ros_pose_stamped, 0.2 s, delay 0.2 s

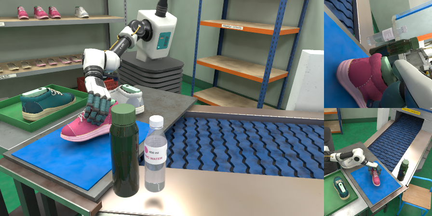R 607 -689 75, 16 -49 -85, 99 7 15, 39, tips 16 16 125, 21 70 125, 4 69 124, -13 68 121, -27 68 109. Camera 1268 -963 442, -69 59 -42, 64 77 3
pose: {position: {x: 0.6068, y: -0.6889, z: 0.0750}, orientation: {x: 0.671, y: 0.691, z: -0.125, w: 0.240}}
gripper: {position: 0.0387}
thumb: {thumb_x: 0.0165, thumb_y: 0.0162, thumb_z: 0.1245}
index: {index_x: 0.0210, index_y: 0.0703, index_z: 0.1253}
middle: {middle_x: 0.0037, middle_y: 0.0695, middle_z: 0.1245}
ring: {ring_x: -0.0126, ring_y: 0.0677, ring_z: 0.1210}
little: {little_x: -0.0273, little_y: 0.0681, little_z: 0.1094}

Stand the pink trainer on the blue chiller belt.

pose: {position: {x: 0.6067, y: -0.6884, z: 0.1085}, orientation: {x: 0.671, y: 0.690, z: -0.126, w: 0.240}}
gripper: {position: 0.0210}
thumb: {thumb_x: 0.0174, thumb_y: 0.0495, thumb_z: 0.1154}
index: {index_x: 0.0205, index_y: 0.0516, index_z: 0.1199}
middle: {middle_x: 0.0040, middle_y: 0.0615, middle_z: 0.1218}
ring: {ring_x: -0.0116, ring_y: 0.0639, ring_z: 0.1201}
little: {little_x: -0.0272, little_y: 0.0682, little_z: 0.1094}
